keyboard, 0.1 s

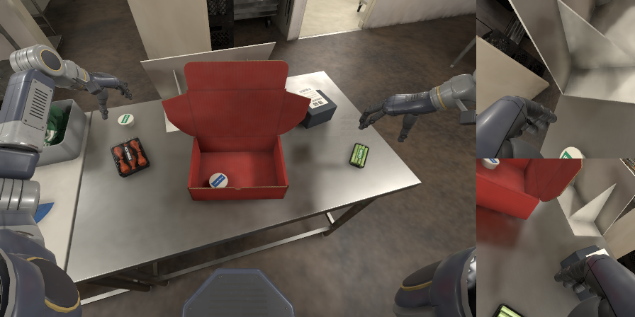R 421 460 416, 0 100 0, -87 0 50, 93, tips 15 -7 124, 20 100 126, 4 100 125, -12 101 122, -28 101 104. L -398 467 538, -11 99 5, -42 -1 -91, 93, tips 15 8 124, 21 -101 126, 4 -101 126, -12 -101 122, -28 -100 105. Base. Head 0 55. Camera 605, 0 82 57, 100 0 0

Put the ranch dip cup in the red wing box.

R> x1 L> a9 f7 w13 q1 x1
